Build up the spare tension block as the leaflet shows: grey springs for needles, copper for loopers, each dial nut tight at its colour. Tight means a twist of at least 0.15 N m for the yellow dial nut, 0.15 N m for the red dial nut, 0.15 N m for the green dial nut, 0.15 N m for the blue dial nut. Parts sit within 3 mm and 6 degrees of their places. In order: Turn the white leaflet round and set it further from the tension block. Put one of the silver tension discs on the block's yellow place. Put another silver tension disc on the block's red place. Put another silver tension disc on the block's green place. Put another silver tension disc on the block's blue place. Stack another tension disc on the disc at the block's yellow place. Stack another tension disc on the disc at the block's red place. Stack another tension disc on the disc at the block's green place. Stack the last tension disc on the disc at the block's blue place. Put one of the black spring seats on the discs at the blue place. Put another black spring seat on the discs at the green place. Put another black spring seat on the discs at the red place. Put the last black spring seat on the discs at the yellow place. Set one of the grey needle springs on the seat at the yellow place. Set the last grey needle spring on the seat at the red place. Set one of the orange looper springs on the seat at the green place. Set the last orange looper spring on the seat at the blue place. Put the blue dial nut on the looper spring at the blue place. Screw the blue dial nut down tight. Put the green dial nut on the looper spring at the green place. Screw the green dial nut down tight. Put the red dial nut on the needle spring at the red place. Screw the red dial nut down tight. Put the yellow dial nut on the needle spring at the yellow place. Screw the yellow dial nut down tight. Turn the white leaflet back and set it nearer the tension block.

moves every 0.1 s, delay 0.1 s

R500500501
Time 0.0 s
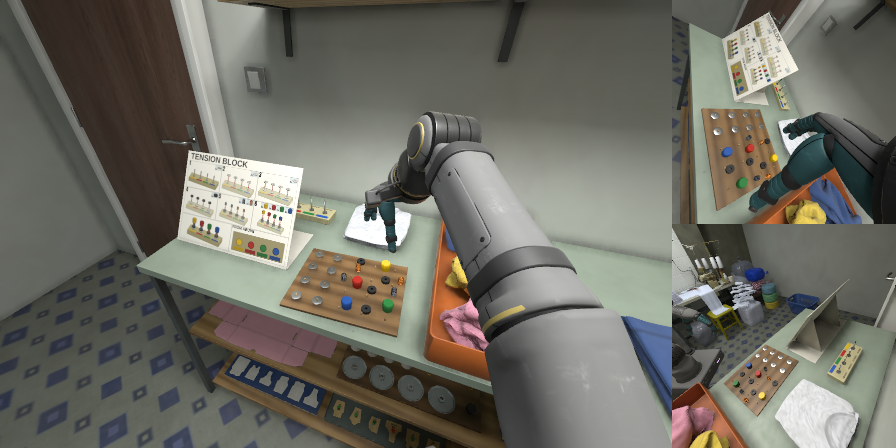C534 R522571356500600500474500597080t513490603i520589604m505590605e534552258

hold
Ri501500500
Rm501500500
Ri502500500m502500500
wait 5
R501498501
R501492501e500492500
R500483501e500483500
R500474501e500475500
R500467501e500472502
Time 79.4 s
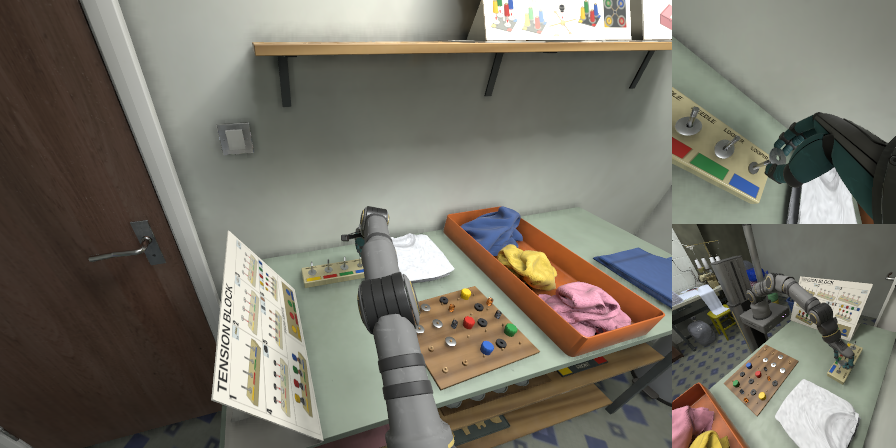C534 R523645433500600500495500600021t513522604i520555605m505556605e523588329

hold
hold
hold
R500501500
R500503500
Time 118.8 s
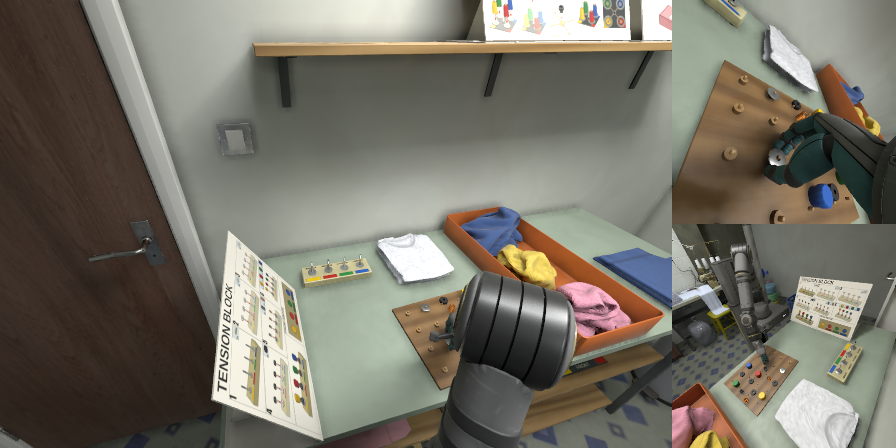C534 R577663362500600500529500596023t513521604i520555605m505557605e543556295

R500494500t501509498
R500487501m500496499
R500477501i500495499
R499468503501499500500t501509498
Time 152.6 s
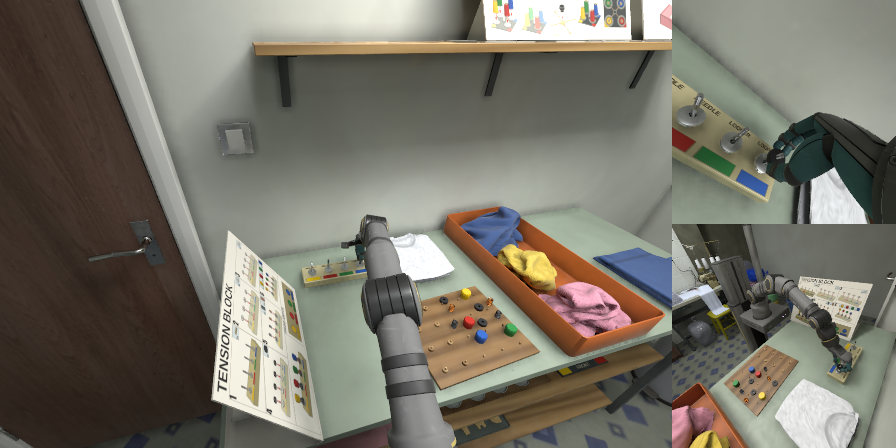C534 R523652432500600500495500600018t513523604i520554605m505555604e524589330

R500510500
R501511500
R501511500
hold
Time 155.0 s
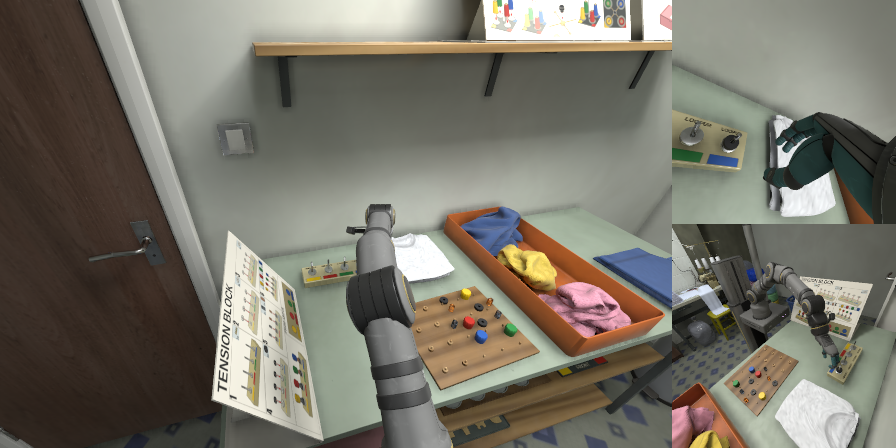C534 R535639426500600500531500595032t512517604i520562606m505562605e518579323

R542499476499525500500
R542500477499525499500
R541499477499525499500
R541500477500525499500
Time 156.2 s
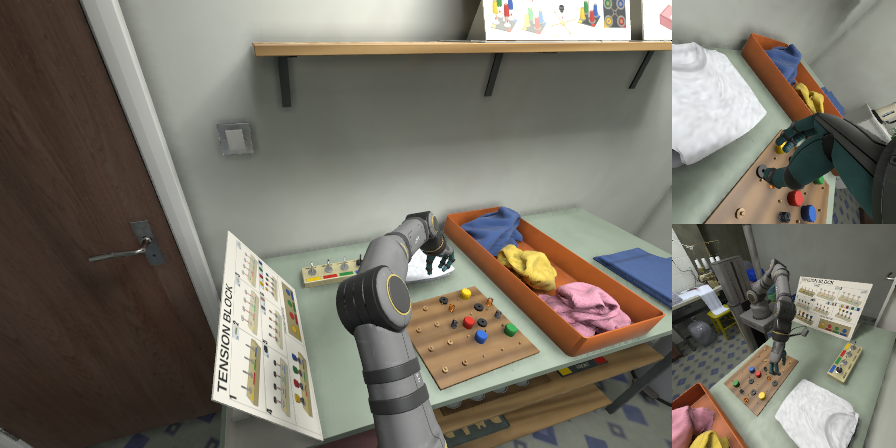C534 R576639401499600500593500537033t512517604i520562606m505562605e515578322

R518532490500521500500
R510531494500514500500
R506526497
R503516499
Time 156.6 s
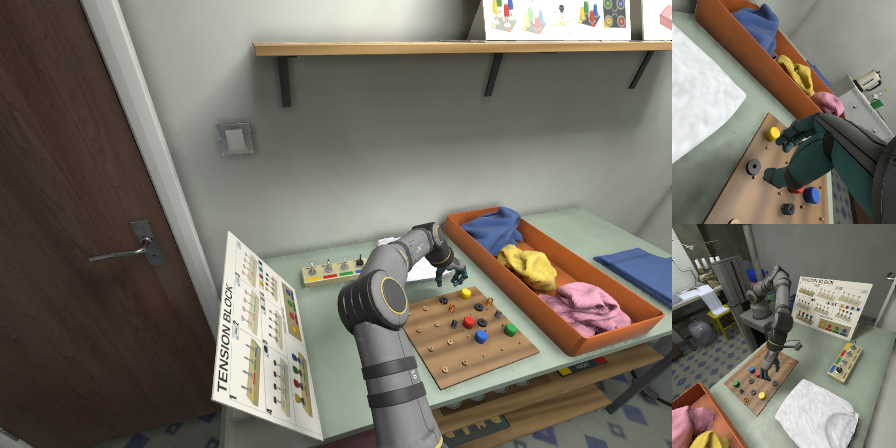C534 R584649397500600500599500513033t512517604i520562606m505562605e516585326

hold
hold
hold
hold
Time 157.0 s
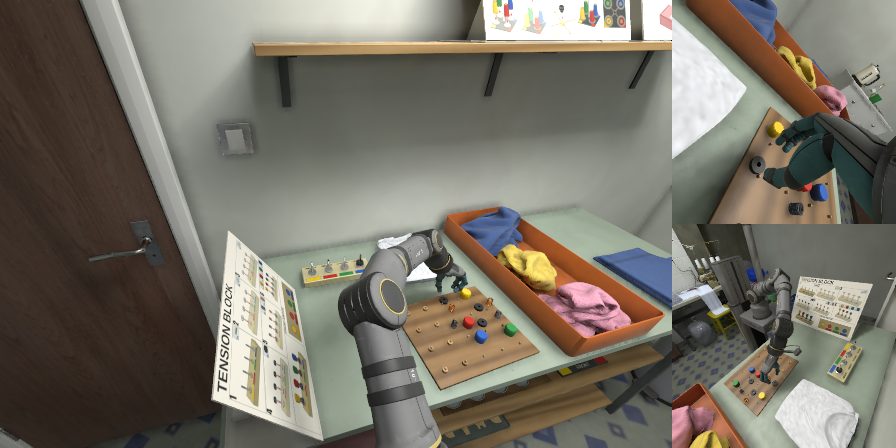C534 R584653397500600500599500511033t512517604i520562606m505562605e516587327

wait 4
R500510500
R500520500
R501526501
R501526501
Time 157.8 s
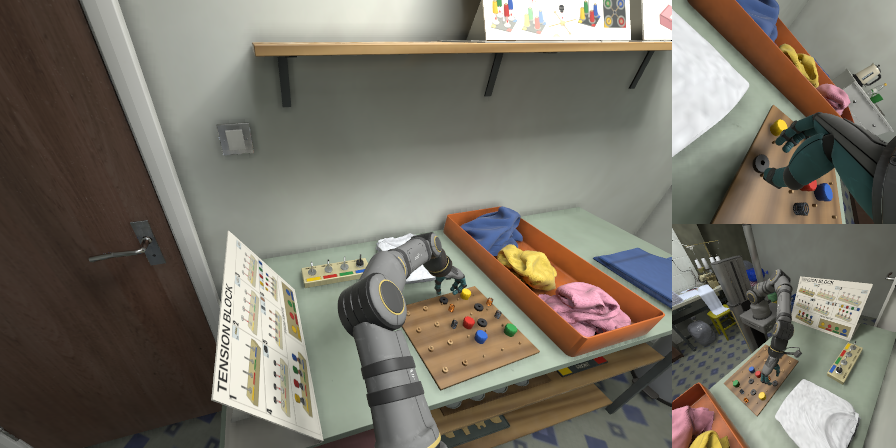C534 R584656397500600500599500511033t512517604i520562606m505562605e516589328

R501522500
R501517500
R500511500
hold
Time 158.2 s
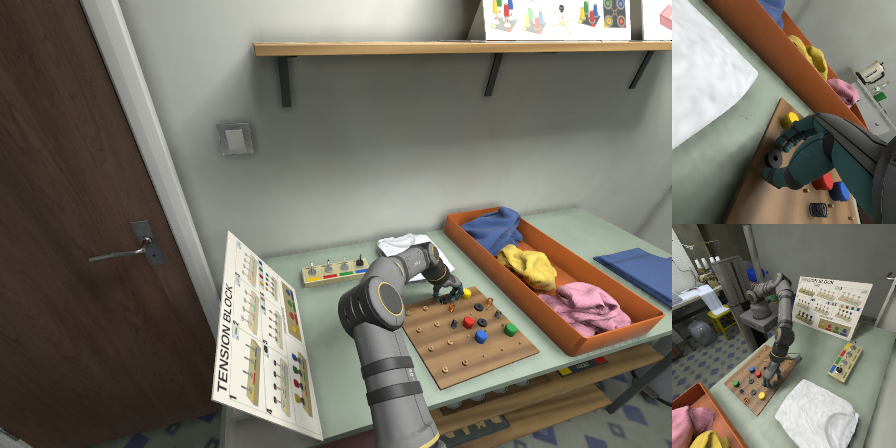C534 R584663397500600500599500511033t512517604i520562606m505562605e516592329

R500502500
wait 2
Rt500505500i500494500m500495500
Rm500490500
Rm500496500
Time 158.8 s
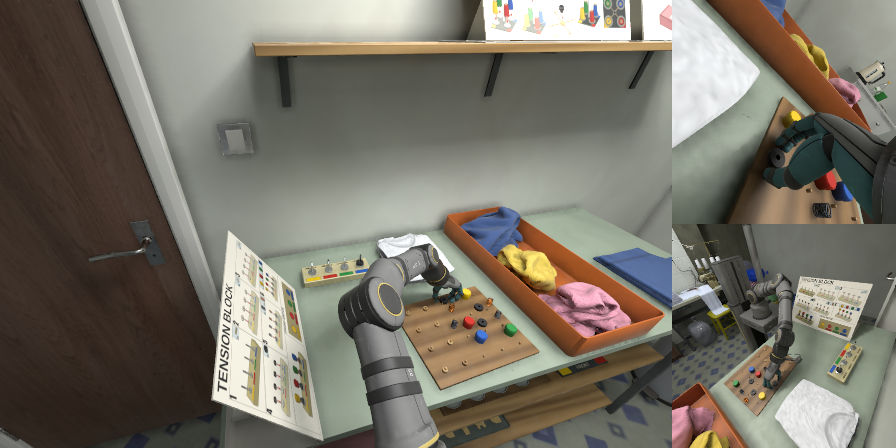C534 R584664397500600500599500511031t512517604i520562606m505561605e516593330

Rt500504500i499493499m500495500
Rt500504500i499493499
Rt500502500m499500500
Rt501503499i500499499m500499499
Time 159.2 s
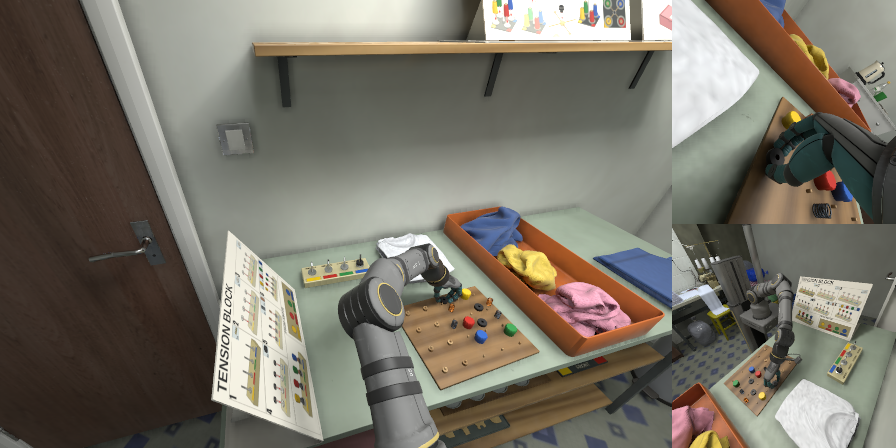C534 R584664397500600500599500511020t512522605i520555605m506555605e516593330

Rt501507498i499498499m500497498
Rt501510497i499496499m500495498
hold
R501497500i500495499
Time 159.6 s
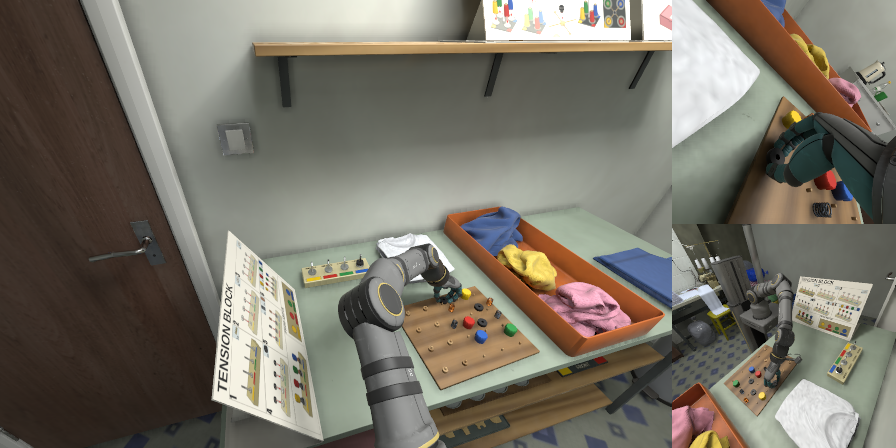C534 R584664397500600500599500511019t513523604i520555605m505554605e516593330

R501490500m500495499
R500480500500498500500
R499470501500495500500i499495499
R496463502500489500500
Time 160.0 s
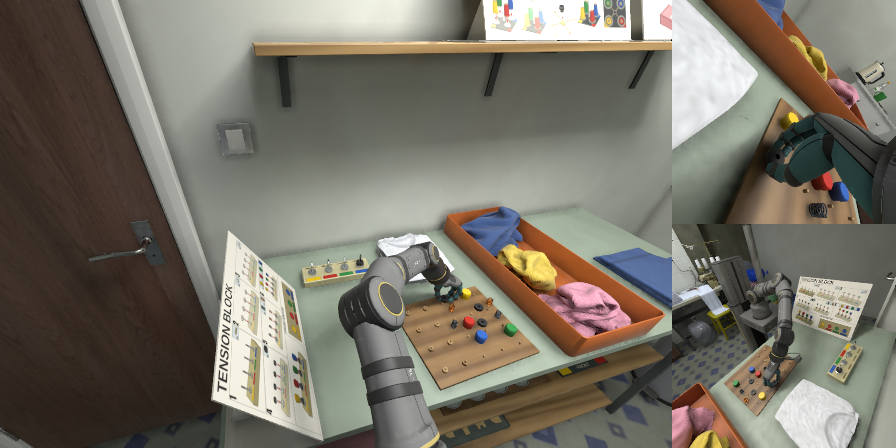C534 R584662397500600500599500512018t513524604i520555605m505554605e516591329

R492457503500483500500
R485456506500479500500
R477459509499476500500
R469466513499475500500e496477482
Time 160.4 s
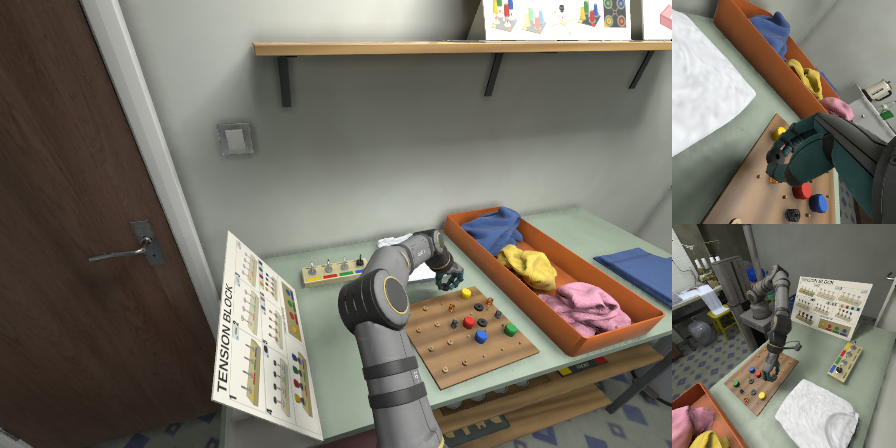C534 R582649398500600500596500527018t513523604i520555605m505554605e516582324

R462474516499475500500
R458482518500475500500
R455489519500475500500
R455494519500475500500
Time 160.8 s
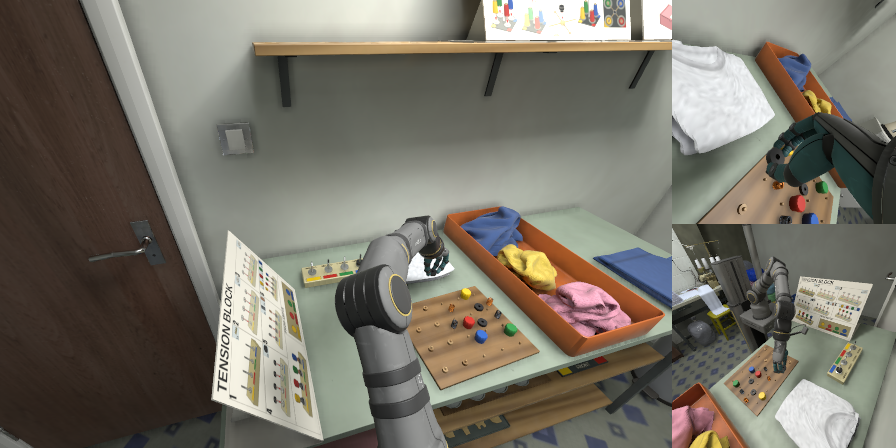C534 R571639403500600500585500553018t513523604i520555605m505554605e515575319

R454497520500475500500
R453499520500475501500
R453500520501475501500
R453500520501475501500
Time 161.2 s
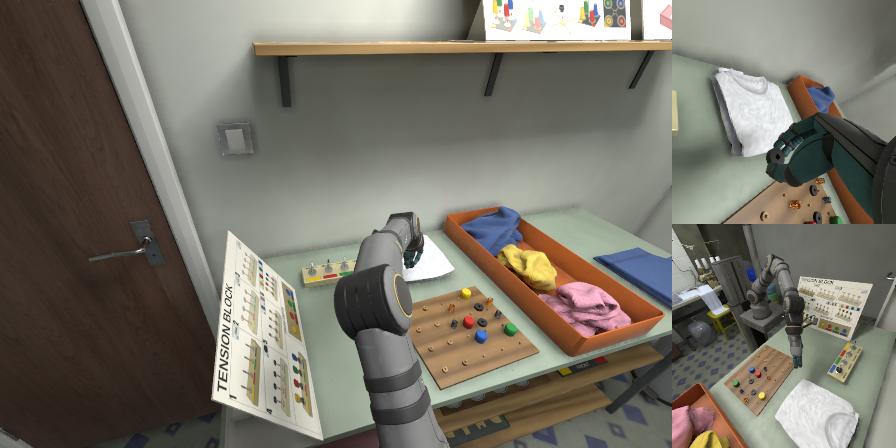C534 R556638409501600499566500575018t513523604i520555605m505554605e514573316

R454499520501475500500
R454499520500475500500
R454500519500475500500
R453500519500475501500
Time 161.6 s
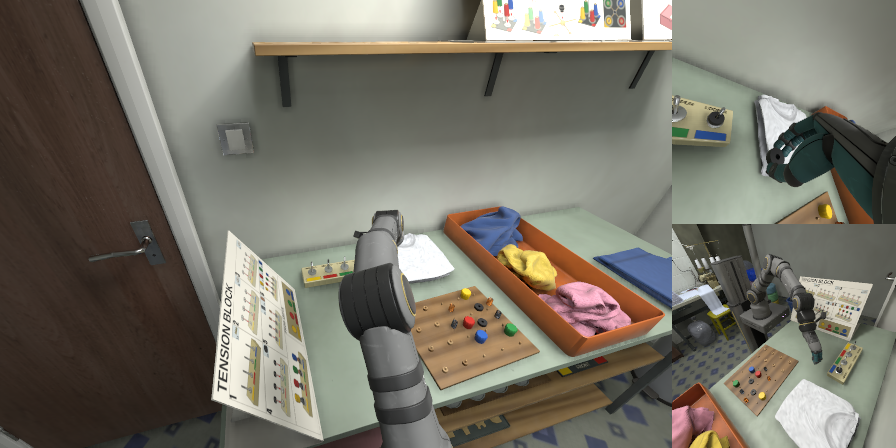C534 R541638416501600500542500591018t513523604i520555605m505554605e515572317

R453500519500475501500
R454499520500475501500
R454499520500475501500
R457502519500476501500
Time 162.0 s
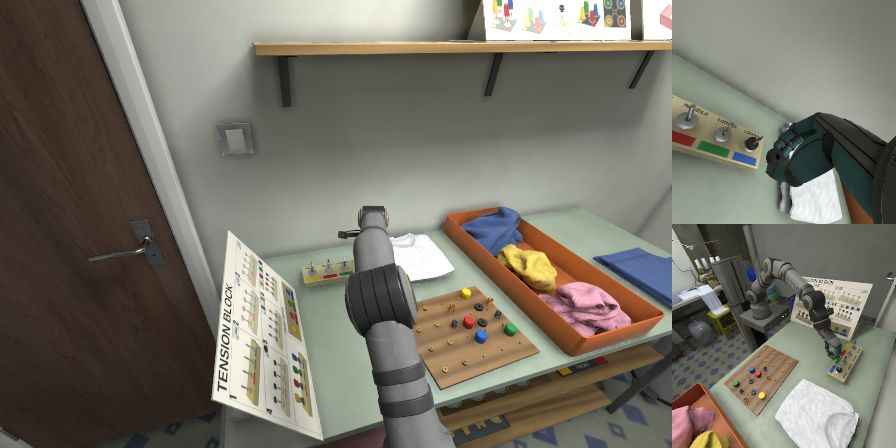C534 R527638422501600500519500598018t513523604i520555605m505554605e518575320

R462507516501479500500
R471513512501484500500
R482517507t499509498m500495498
R492516504500495501500
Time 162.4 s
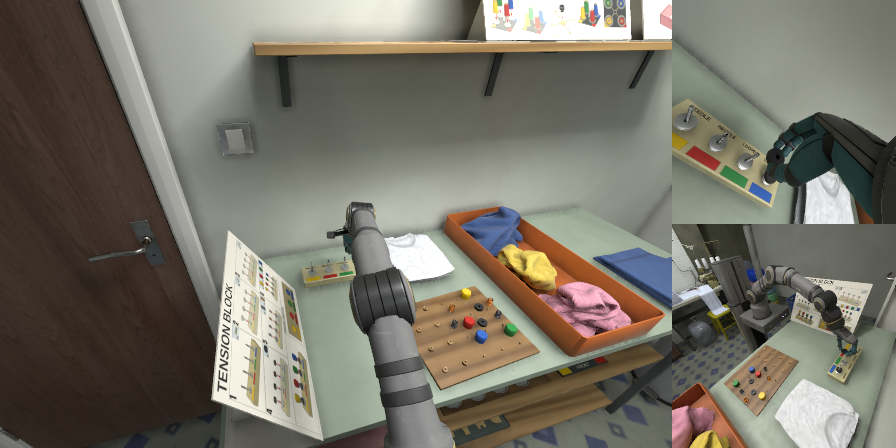C534 R512640428501600500490500600018t513523604i520555605m505554605e519582325

R497510502
hold
hold
hold
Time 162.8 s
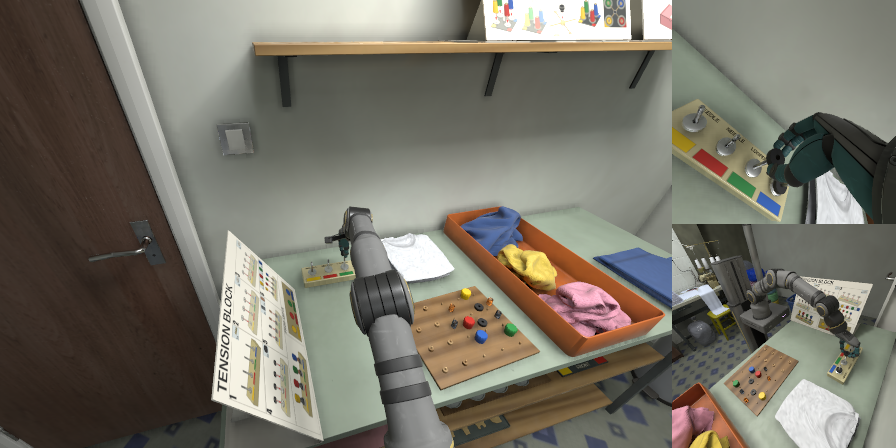C534 R510644429500600500486500599018t511523604i520554605m505554605e519585327

hold
hold
Rt502509498
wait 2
R501501500
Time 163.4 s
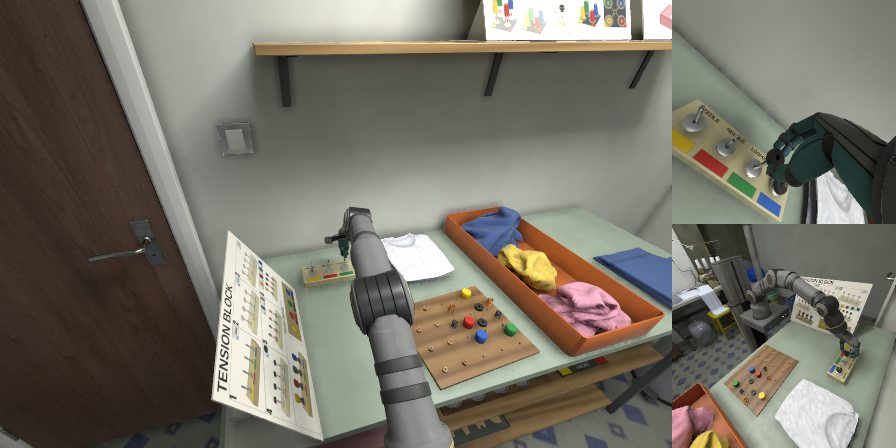C534 R510644429500600500486500599018t512523604i520554605m505554605e519585327

R502503500
R502504501
R501505501
R501504500
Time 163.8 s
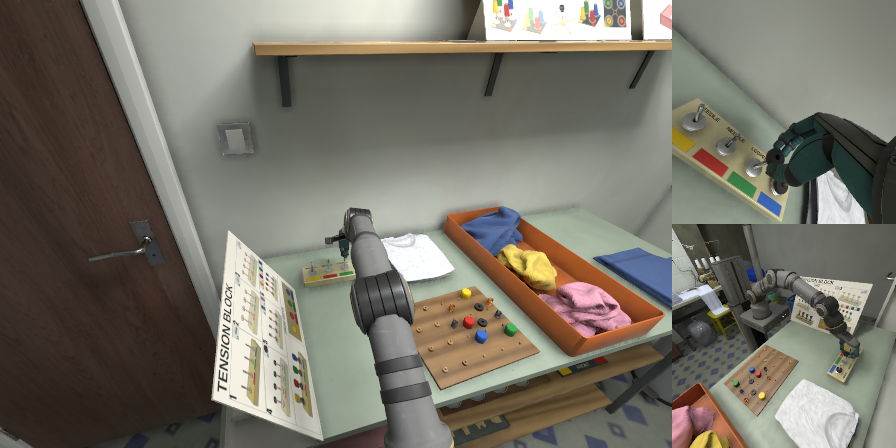C534 R510645430500600500486500599018t513523604i520554605m505554605e520585327

R500504499
R500503499
R500502500
R500502500
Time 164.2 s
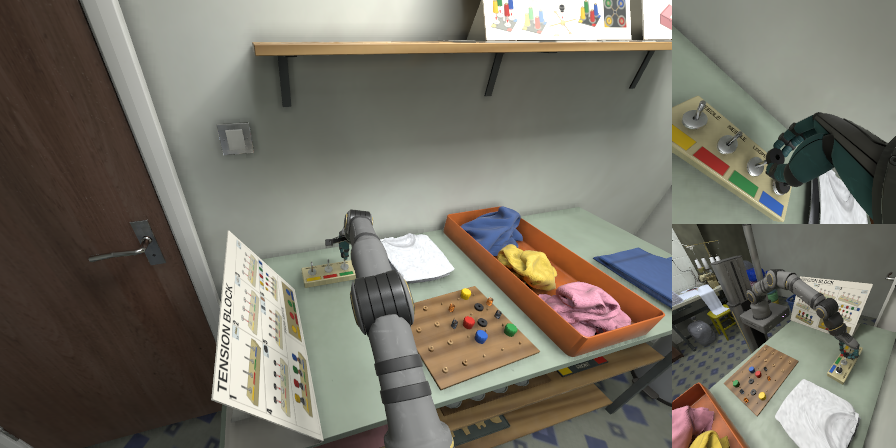C534 R510646429500600500486500599018t513523604i520554605m505554605e519585327

R501501501
R501501501
R501501501
R501502500
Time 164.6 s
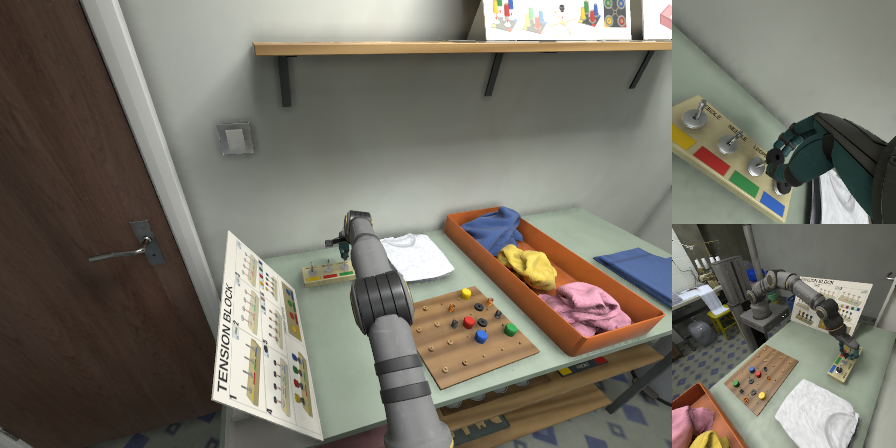C534 R510647430500600500486500599018t513523604i520554605m505554605e520586327

R501502500
R500504499
R500505500
R500507499
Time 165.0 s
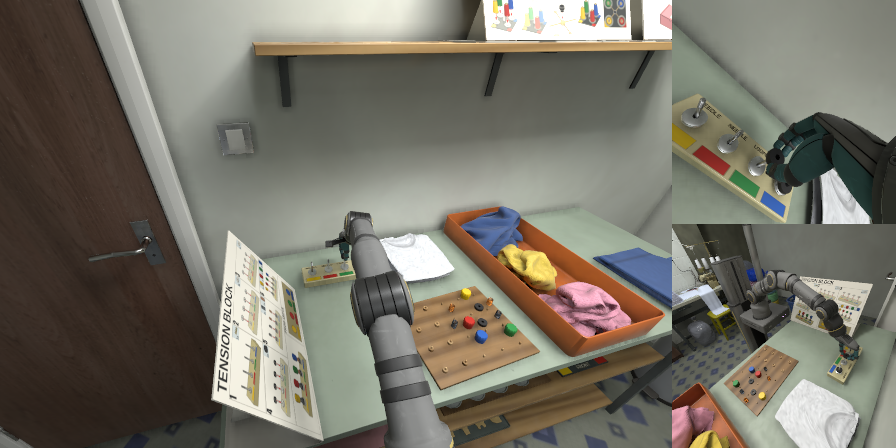C534 R510647430500600500486500599018t513523604i520554605m505554605e520586327

R500507500
R500506499
R500504499
R500502500
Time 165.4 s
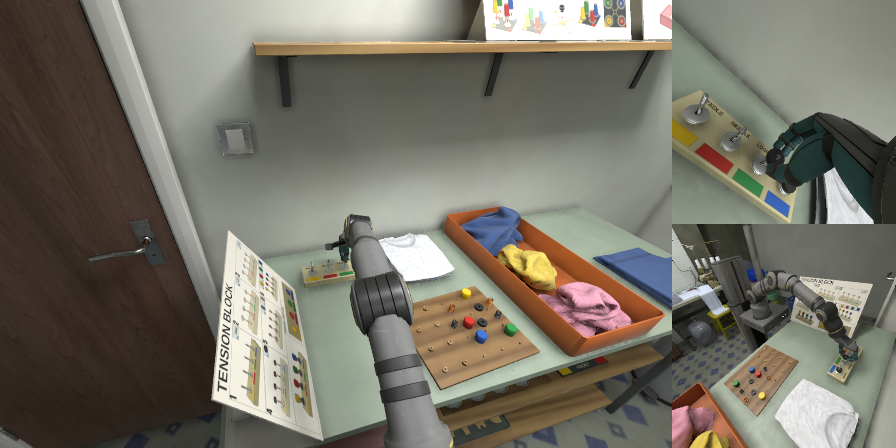C534 R510650430500600500486500599018t513523604i520554605m505554605e519586327

hold
R501501501
R501501501
R500501500
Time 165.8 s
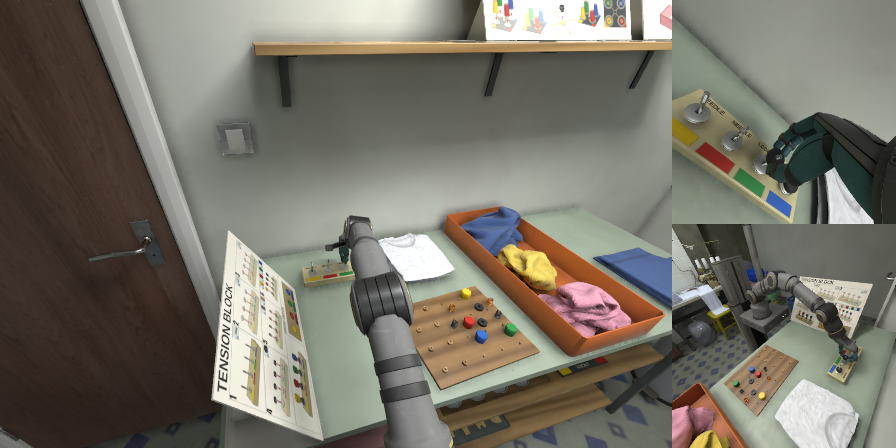C534 R510651430500600500486500599018t513523604i520554605m505554605e519587328

hold
R500500499
R501500499
R501501500
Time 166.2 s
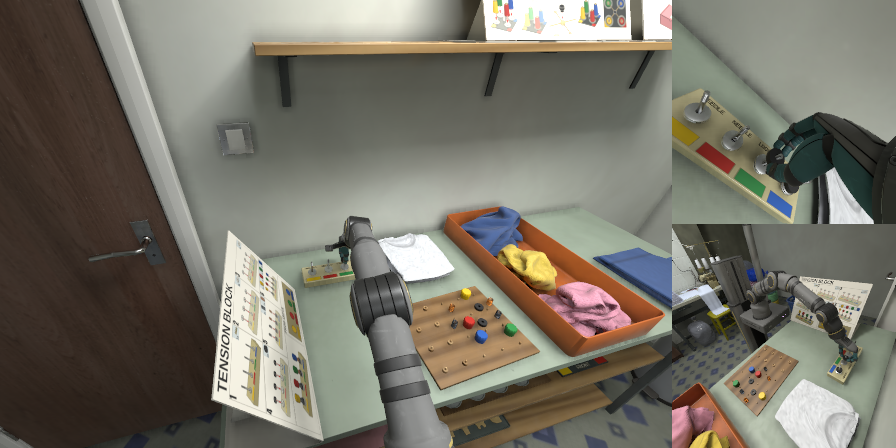C534 R510651430500600500486500599018t513523604i520554605m505554605e519587328

R501502500
R500504500
R500505500
R500508500
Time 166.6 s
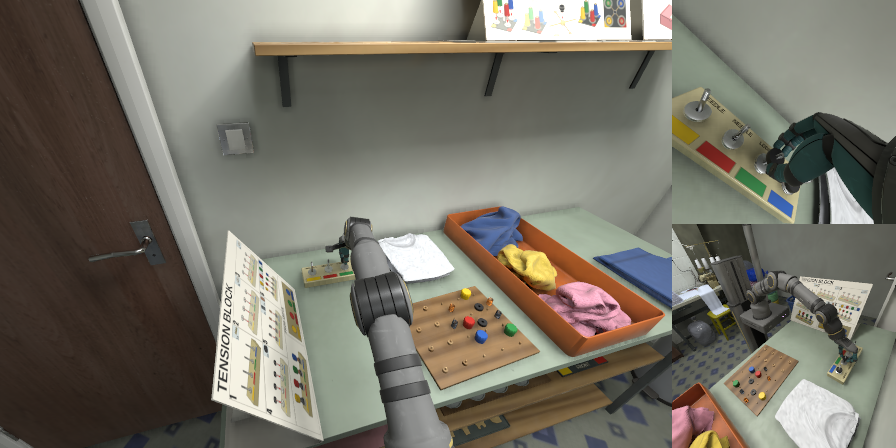C534 R510652430500600500486500599018t513523604i520554605m505554605e520587328

R500510500
R501512500
R501511500t499509498
hold
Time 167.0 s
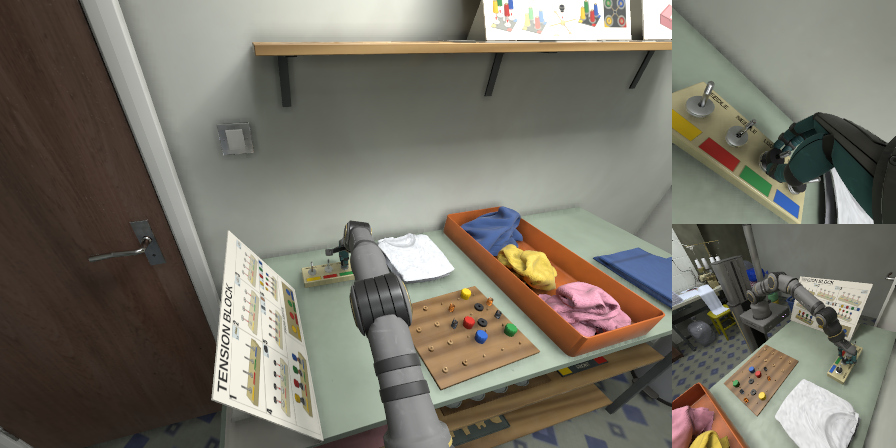C534 R510655430500600500486500599018t513523604i520554605m505554605e519588328

R500503500
R500501500
hold
hold
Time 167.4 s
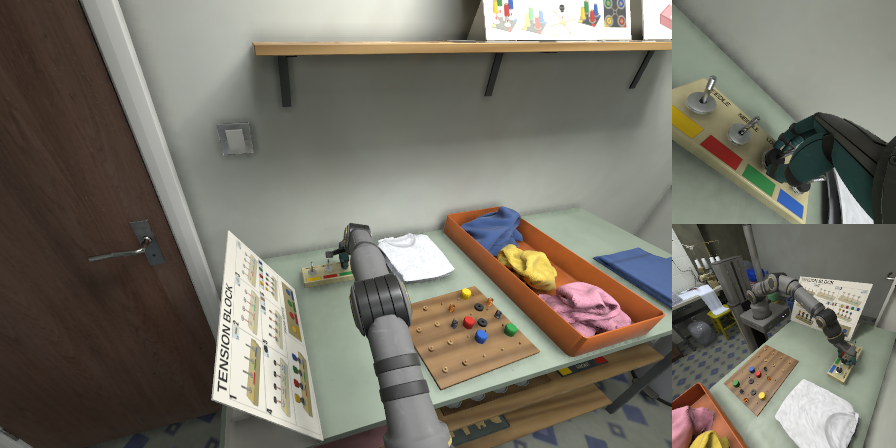C534 R510657430500600500486500599018t511523604i520554605m505554605e519589329

hold
Rt501505499i500498499m500498499
R501499500500499500500t501500500i500499500m500499500
R501499500500498500500t500499500i500501500m500501500
R501497500t500499500i500502500m500502500
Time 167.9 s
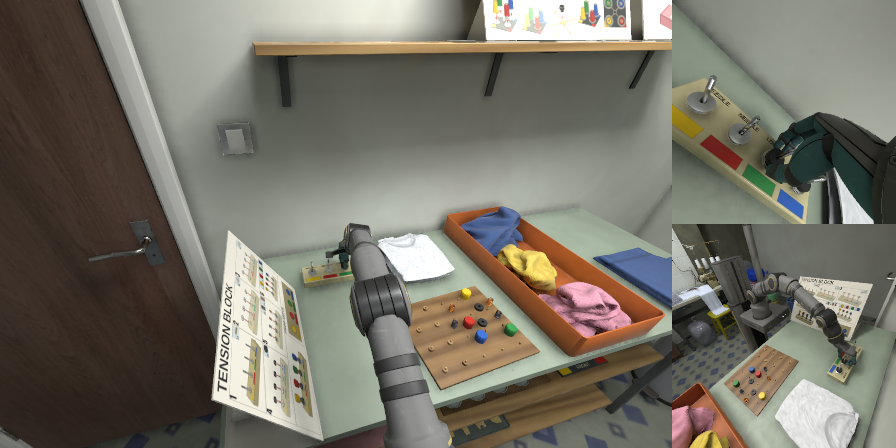C534 R510657430500600500486500599020t512522604i520555605m506554605e520589329

R500488500500498500500t499498500i500503500m500503500
R500475499t499497500i500503500m500503500
R505462498500501500500t500495500i500506500m500506500
R513455495500504500500t501497500
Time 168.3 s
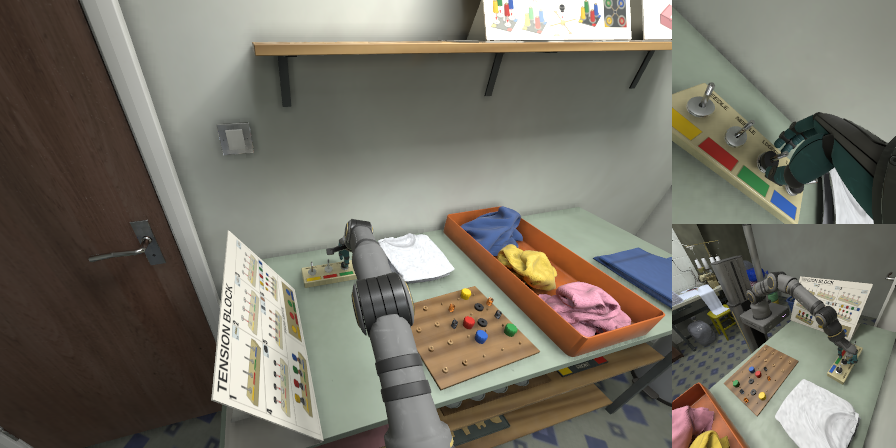C534 R510652430500600500484500599026t511519604i520558605m506558605e520588328

R529459488500507500500t501498500
R546468482500509500500
R558480477500510500500
R565489475500510500500
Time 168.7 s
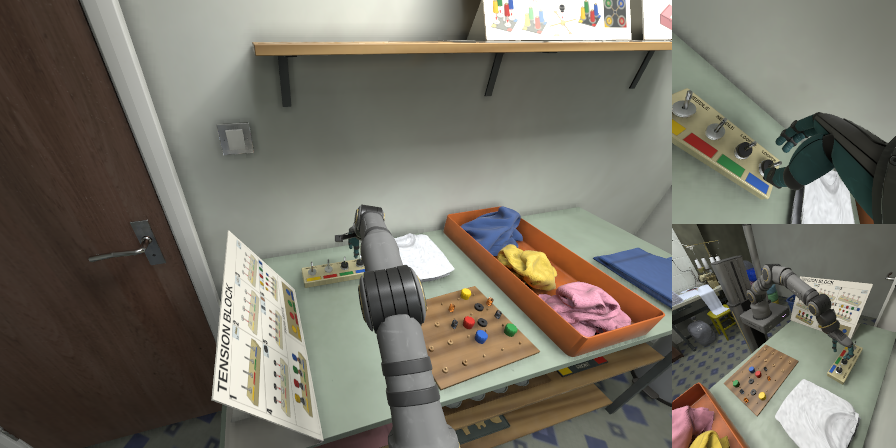C534 R517641427500600500490500599033t512517604i520562605m506562605e522579324

R566495473499510500500
R567498473499510500500
R567499473499510500500
R568500474500509499500e518487486
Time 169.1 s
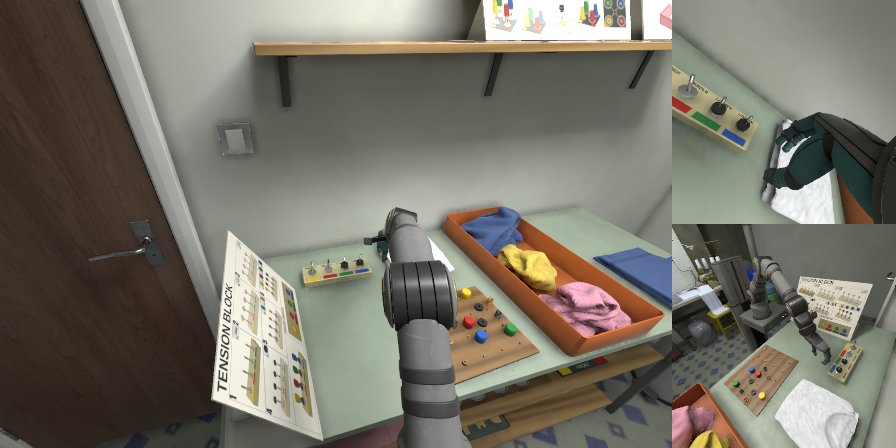C534 R541638417500600500503500600033t512517604i520562605m506562605e529570317

R567500474500509500500
R567500474500509500500
R567500473499510500500
R567500473499510500500
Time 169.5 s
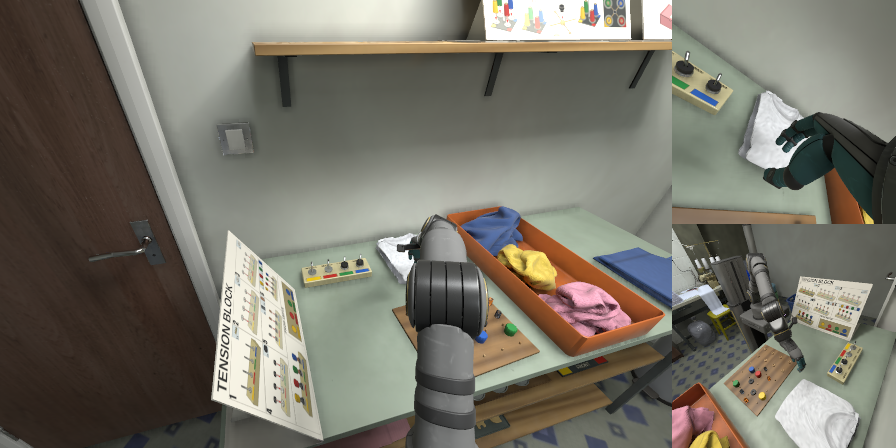C534 R563638408500600501513499599033t512517604i520562605m506562605e535566313

R567499473500510500500
R567499474500510500500
R567500474500510499500
R566503474499510499500
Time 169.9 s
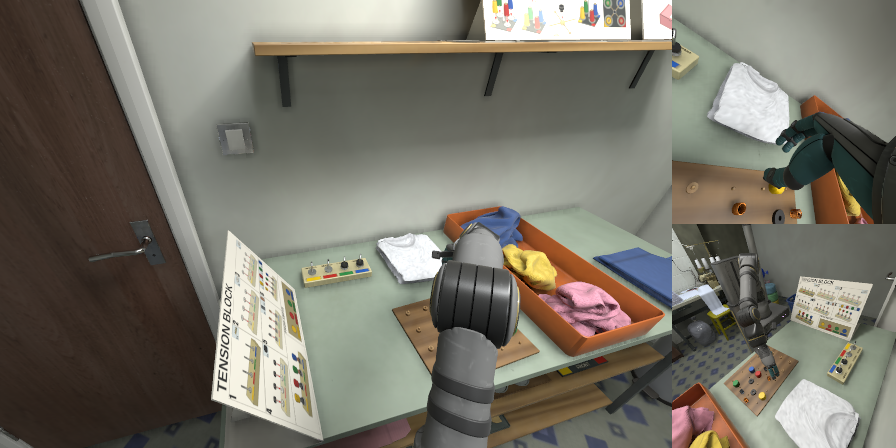C534 R582638400499600500523500597033t512517604i520562605m506562605e542565310

R560511476500509500500
R551520480500508500500
R536529486500507500500
R523533491500505499500
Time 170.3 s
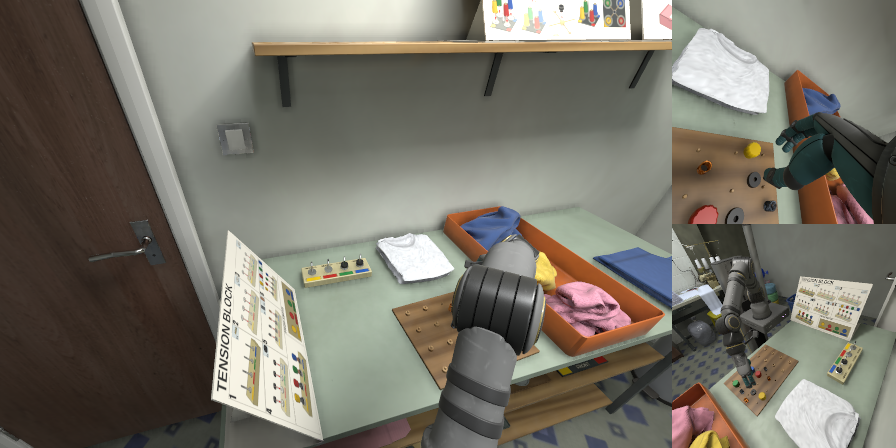C534 R604642391500600500534500594033t512517604i520562605m506562605e550567309

R512531495
R505525498500502500500
R502515499500501500500
hold
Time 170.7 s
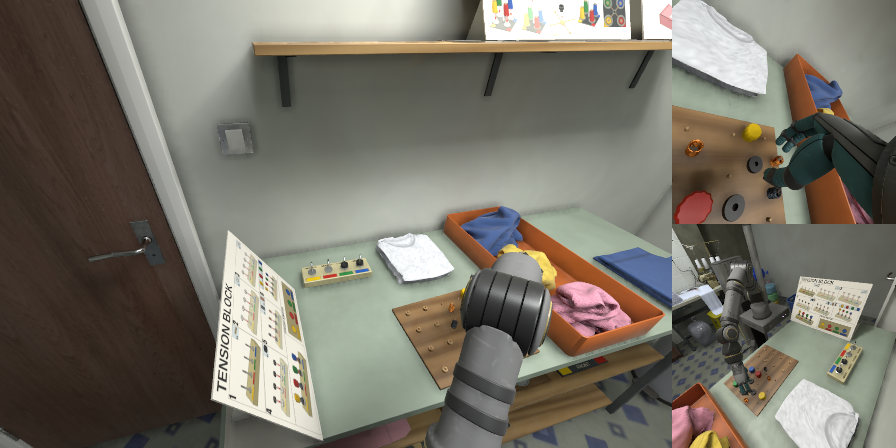C534 R608651390500600500537500593033t512517604i520562605m506562605e554570311

R500502500
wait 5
R499500501
hold
hold
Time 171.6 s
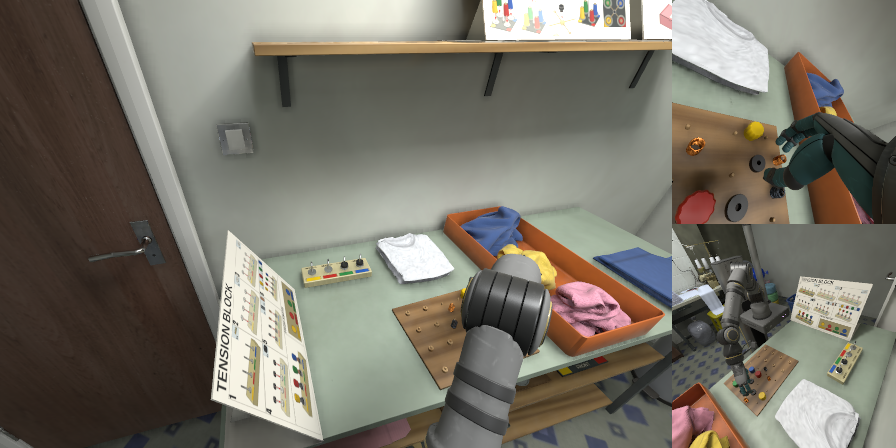C534 R608652390500600500538500593033t512517604i520562605m506562605e555571311

hold
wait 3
R500509501
R500519502
R500526502
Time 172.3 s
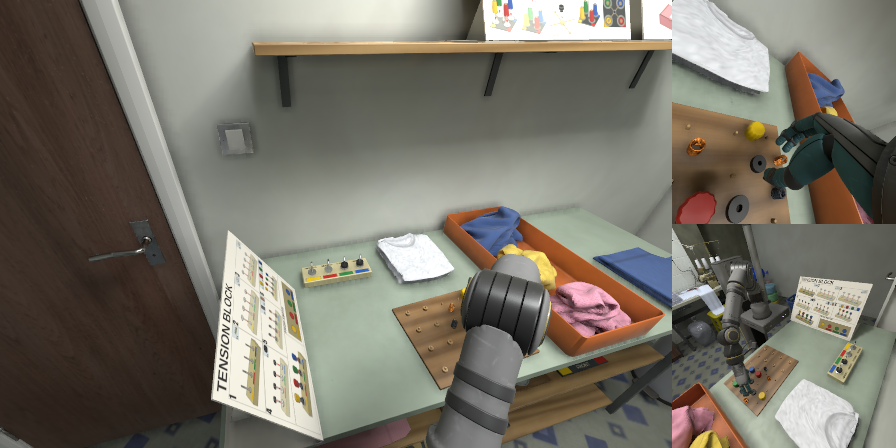C534 R608653390500600500538500593033t512517604i520562605m506562605e555571312

R499526502
R499522501
R499518501
R500511500
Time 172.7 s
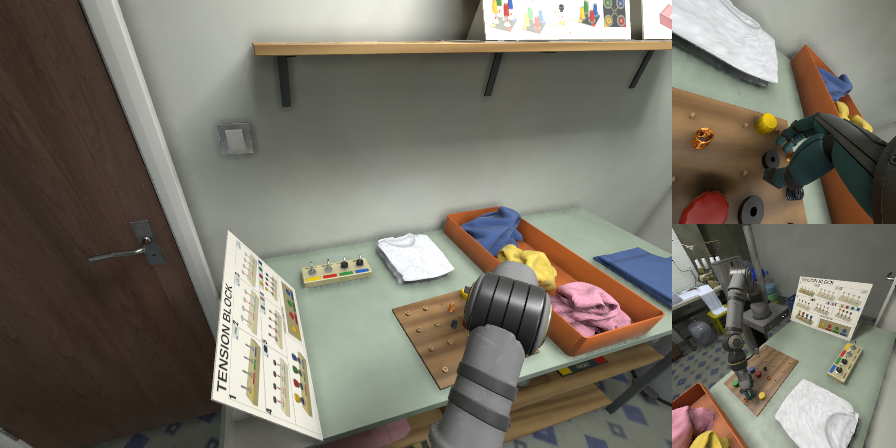C534 R608662390500600500538500593033t512517604i520562605m506562605e557574313

hold
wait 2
Rt501503500i500497500m500497500
Rt501505500i500495500m500495500
Ri500495500m500495500
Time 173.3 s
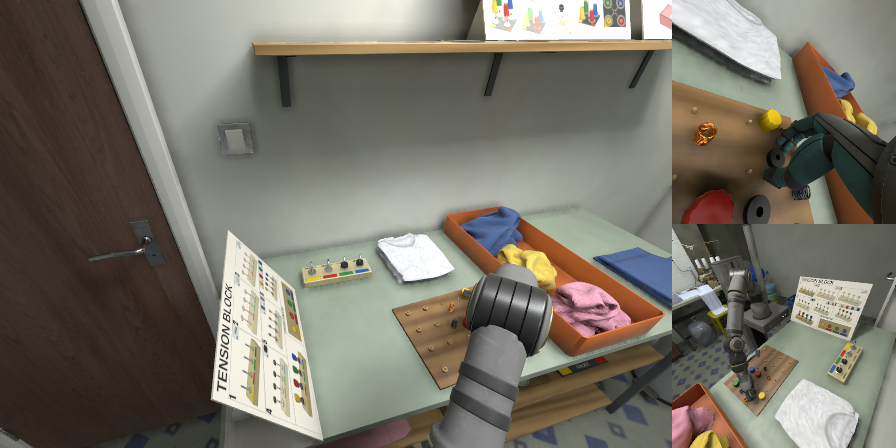C534 R608664390500600500538500593033t512517604i520562605m506562605e558575314

Rt500505500i500495500m500495500
Rt500505500i500495500m500495500
Ri500496500m500496500
Rt500502500i499499500m500499500
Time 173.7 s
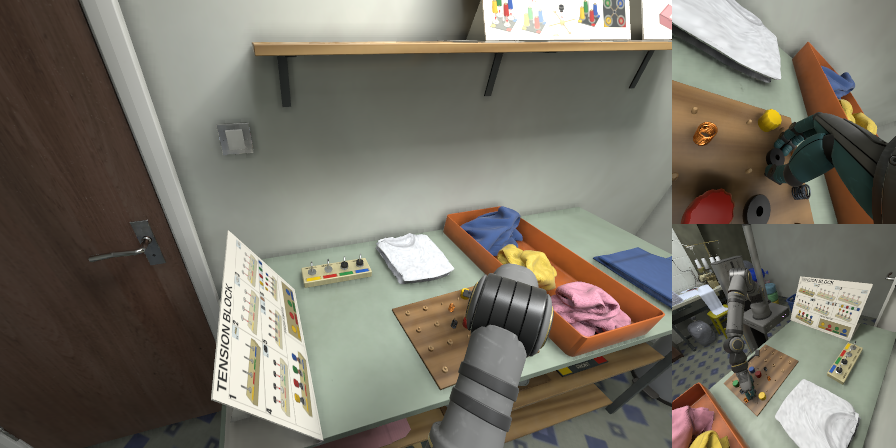C534 R608664390500600500538500593022t513521605i520555605m506555605e558575314

Rt500506498i499498499m500498499
Rt501510497i499497499m500496498
Rt501512497i499496499
R500499501i499495499m499494498
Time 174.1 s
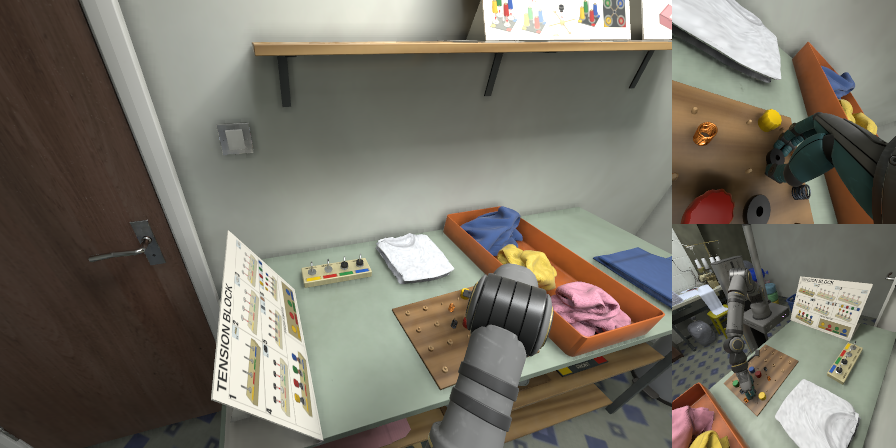C534 R608664390500600500538500593019t513522604i520554605m506555605e558575314

R500494501
R500487501
R499477500
R498469501
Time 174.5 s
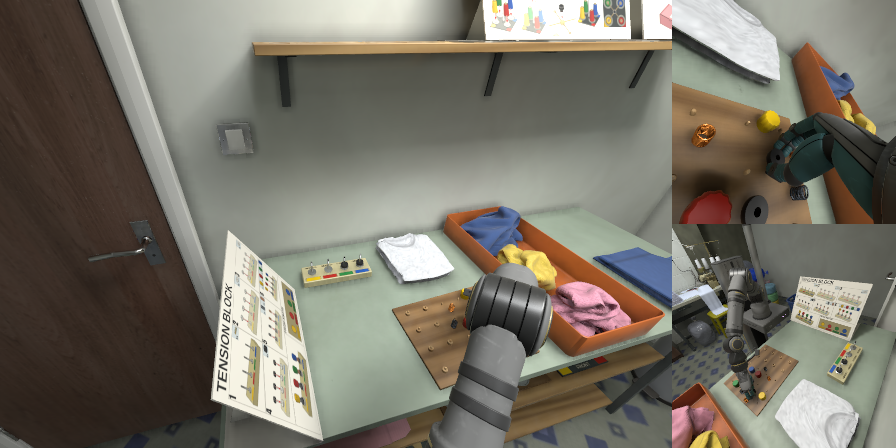C534 R608663390500600500538500593018t513523604i520554605m505554605e558575314

R494459502500498500500
R487454504500496500500
R474452508500494500500
R461456512500494500500
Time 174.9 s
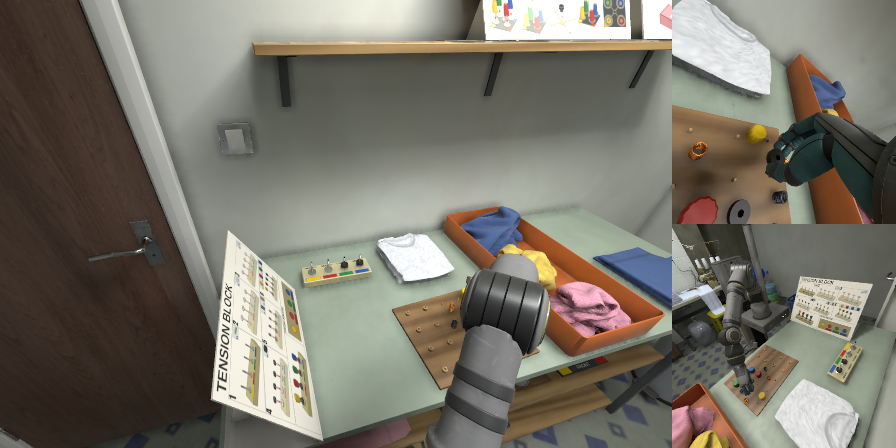C534 R606651391500600500536500593018t513523604i520554605m505554605e554570311

R449467516500494500500
R440478518500493500500
R435489520499493500500t499510497
R434495521500493500500
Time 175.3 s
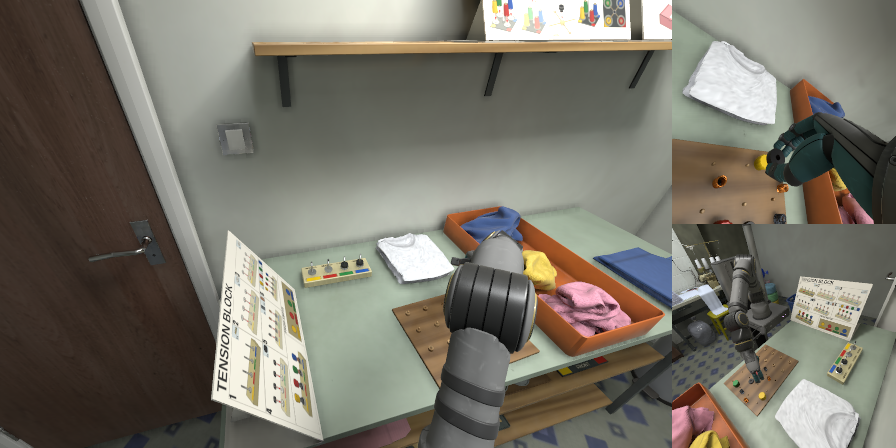C534 R592639396500600500529500596018t513523604i520554605m505554605e546565309

R434499521500493500500
R433500521500493500500
R433500520500493501500
R433500521500493501500
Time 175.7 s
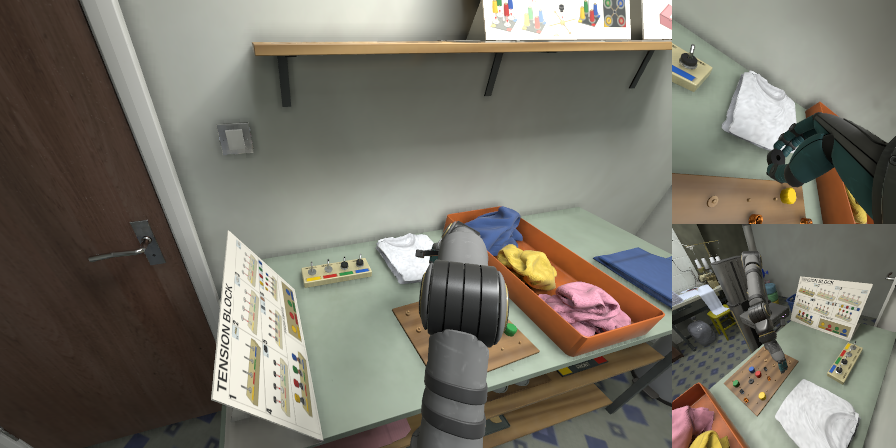C534 R570638403500600500521500598018t511523604i520554605m505554605e537564309

R433500521500493501500
R433499521500493500500e471507509
R433500520500493500500
R433500520500493500500
